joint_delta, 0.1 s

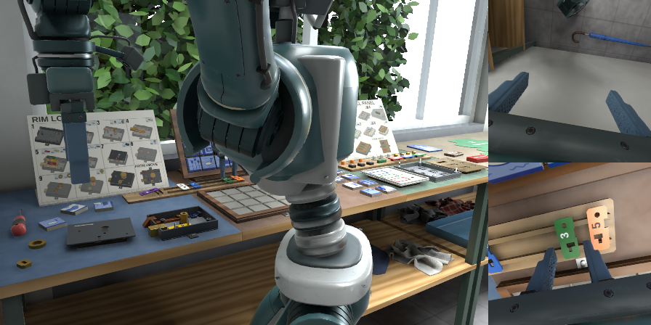R joints 69 92 -95 79 -84 65 30, 317 -628 45, 0 0 -100, -70 -71 0, 38. L joints 18 128 4 137 133 -79 78, 252 299 319, -1 -1 -100, -64 76 0, 110. Torso joints 406. Base. Camera -84 737 452, 24 -94 -25, -97 -25 2

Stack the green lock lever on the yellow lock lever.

R492499494508492485512500
